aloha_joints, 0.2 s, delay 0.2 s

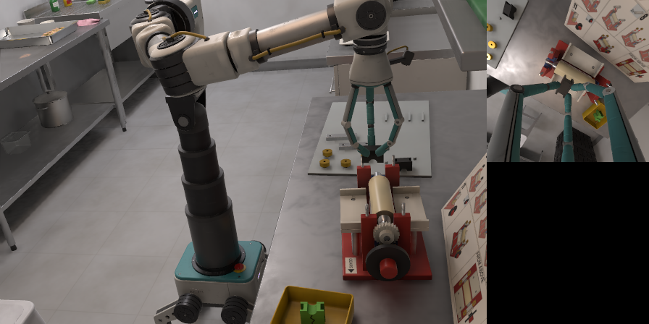R joints 97 65 -83 68 -92 103 -91, 565 -489 226, 0 1 -100, 6 -100 -1, 21, tips 0 -25 199, 11 7 199, -11 7 199. Torso joints 388. Base. Camera 590 -1459 727, -26 85 -46, 97 22 -13
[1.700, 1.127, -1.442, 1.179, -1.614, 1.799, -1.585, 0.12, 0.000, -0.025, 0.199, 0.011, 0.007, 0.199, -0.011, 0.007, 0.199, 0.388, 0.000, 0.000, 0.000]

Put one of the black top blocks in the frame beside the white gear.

[1.709, 1.068, -1.447, 0.803, -1.696, 1.768, -1.911, 0.03, 0.000, -0.017, 0.198, 0.011, 0.002, 0.198, -0.009, 0.000, 0.198, 0.388, 0.000, 0.000, 0.000]
